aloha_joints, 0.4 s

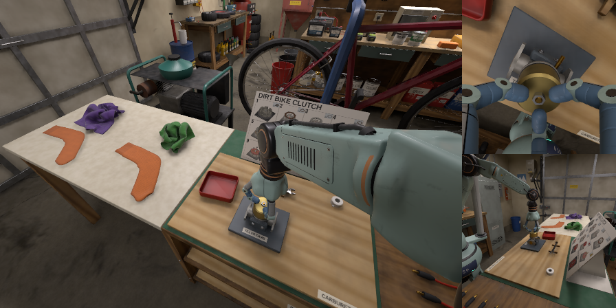R joints -48 20 93 -8 59 128, 334 371 125, 0 1 -100, 23 -97 -1, 26, tips 0 -21 133, 18 11 133, -18 11 133. Torso joints 205. Base. Camera 41 261 615, 57 45 -69, 62 -78 0
[-0.833, 0.353, 1.631, -0.148, 1.029, 2.241, 0.18, 0.000, -0.021, 0.133, 0.018, 0.011, 0.133, -0.018, 0.011, 0.133, 0.205, 0.000, 0.000, 0.000]

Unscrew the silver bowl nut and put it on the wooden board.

[-0.833, 0.356, 1.634, -0.148, 1.022, 2.242, 0.11, 0.000, -0.015, 0.133, 0.014, 0.008, 0.133, -0.014, 0.008, 0.132, 0.205, 0.000, 0.000, 0.000]
